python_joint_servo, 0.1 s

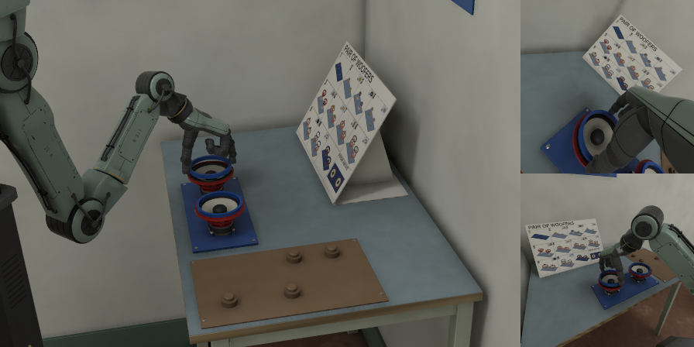R joints 11 10 121 -19 -99 24, 564 -145 93, -1 0 -100, 73 -69 -1, 71, tips 20 -7 149, 19 113 150, 8 53 80, -13 50 71. Torso joints 590. Base. Camera -947 -1022 999, 79 39 -48, 42 -91 -5
arm.servo_j([0.196, 0.176, 2.118, -0.328, -1.724, 0.412])
arm.gripper.move(0.071)
arm.move_thumb(0.020, -0.007, 0.149)
arm.move_index(0.019, 0.113, 0.150)
arm.move_middle(0.008, 0.053, 0.080)
arm.move_ring(-0.013, 0.050, 0.071)
torso.move(0.590)
base.move(0.000, 0.000, 0.000)

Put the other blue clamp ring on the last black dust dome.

arm.servo_j([0.194, 0.163, 2.107, -0.328, -1.701, 0.421])
arm.gripper.move(0.056)
arm.move_thumb(0.019, -0.002, 0.150)
arm.move_index(0.020, 0.108, 0.150)
